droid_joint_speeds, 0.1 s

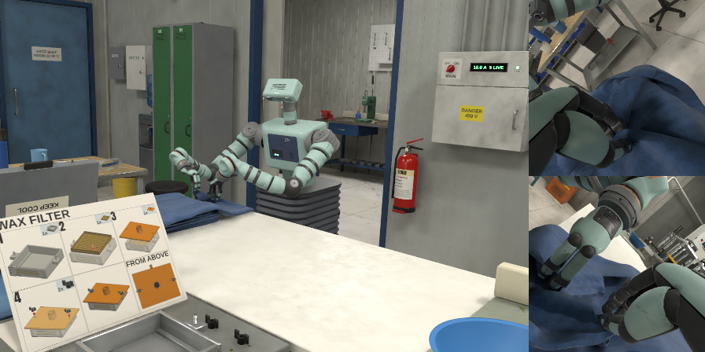R joints 49 26 -2 85 108 -100 -19, 583 -122 872, 9 36 -93, 23 90 37, 0, tips 14 36 103, 19 47 105, 3 49 105. L joints 63 13 -30 82 93 -102 -4, 518 -57 830, 0 0 -100, -1 100 0, 0, tips 12 -35 103, 18 -47 105, 3 -47 104. Torso joints 175. Base. Camera 2064 1620 1386, -73 -66 -19, -67 74 3

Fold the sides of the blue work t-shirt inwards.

[0.00, 0.00, 0.00, 0.00, 0.00, 0.00, 0.01, 1.00, 0.000, 0.000, 0.000, 0.000, 0.000, 0.000, 0.000, 0.000, 0.000, 0.05, -0.02, -0.01, -0.01, 0.01, -0.01, 0.06, 0.82, 0.002, 0.023, 0.003, -0.004, -0.013, 0.003, 0.000, -0.012, 0.000, 0.000, 0.000, 0.000, 0.00]
